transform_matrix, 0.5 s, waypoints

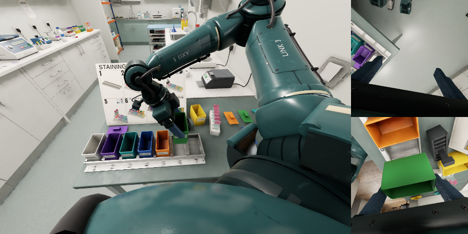R 320 -215 162, -26 -43 -86, 86 -52 1, 95. L 346 234 282, 0 0 -100, 0 100 0, 110. Base. Head -34 45. Camera 97 -45 469, 59 -40 -70, -57 -82 0
right matrix: 0.450 0.855 -0.257 0.320 0.737 -0.518 -0.434 -0.215 -0.504 0.005 -0.864 0.162; gripper: 0.095
left matrix: -1.000 -0.001 0.001 0.346 -0.001 1.000 0.000 0.234 -0.001 0.000 -1.000 0.282; gripper: 0.110
base: 0.000 0.000 0.000
head: -0.601 0.778

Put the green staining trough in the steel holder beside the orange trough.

right matrix: 0.450 0.856 -0.256 0.320 0.742 -0.518 -0.426 -0.213 -0.497 0.002 -0.868 0.102; gripper: 0.089
left matrix: -1.000 -0.002 0.001 0.345 -0.002 1.000 0.000 0.233 -0.001 0.000 -1.000 0.282
